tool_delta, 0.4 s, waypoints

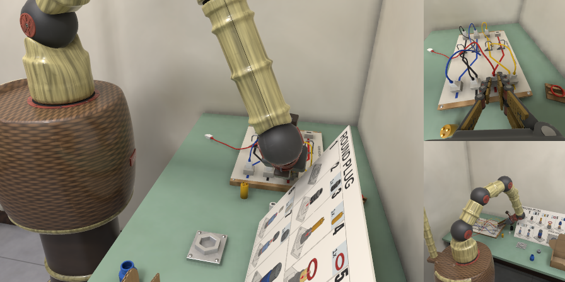R 200 473 791, 26 63 73, 94 0 -34, 15. Camera 531, 0 45 89, 100 0 0

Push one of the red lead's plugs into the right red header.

R492500508499483499485
